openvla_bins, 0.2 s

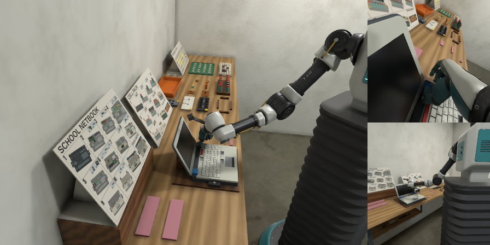R 74 99 1370, -28 82 50, 14 -48 86, 20, tips 17 23 104, 17 71 108, 7 44 74, -10 40 66, -22 39 59. Base. Camera 810, 3 -87 -50

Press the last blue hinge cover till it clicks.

128 131 131 128 128 128 56 128 128 128 128 128 128 128 128 128 128 128 128 128 128 128 128 128 128
